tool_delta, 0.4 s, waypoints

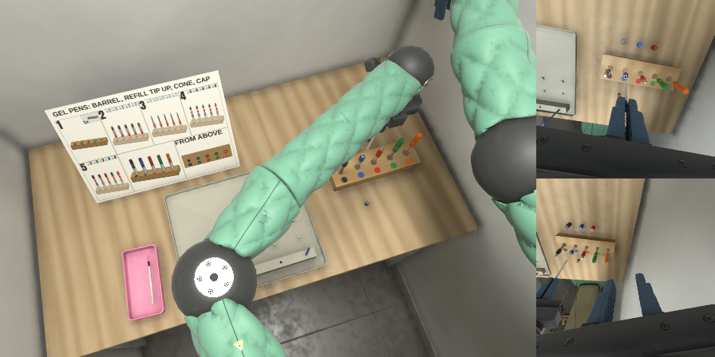R 384 655 656, 19 95 -24, 78 1 63, 30. L 254 800 446, 0 100 0, 97 0 25, 4. Base. Camera 1068, 0 93 37, 100 0 0

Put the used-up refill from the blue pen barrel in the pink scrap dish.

R501499499 L487352455501482501496 B500500500
